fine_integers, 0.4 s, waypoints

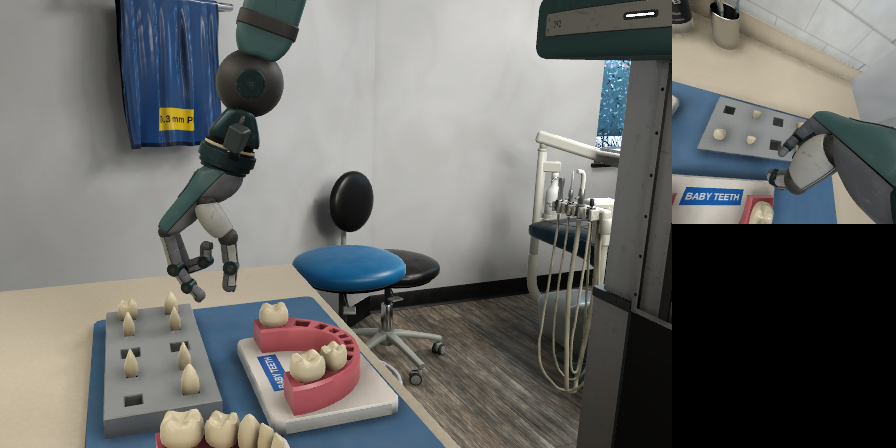R 579 -55 1006, -24 25 -94, 85 -41 -33, 12, tips 15 28 124, 15 66 125, 6 43 74. Base. Camera 660 630 1248, -31 -92 -24, -95 32 1
57856,-5542,100620,-23815,-14604,1129,1208,1548,2769,12388,1540,6625,12529,639,4328,7392,0,0,0

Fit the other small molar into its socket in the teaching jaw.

66564,-16434,99091,-21557,-20303,3956,1216,1544,2795,12388,1530,6510,12521,625,4310,7385,6,0,0
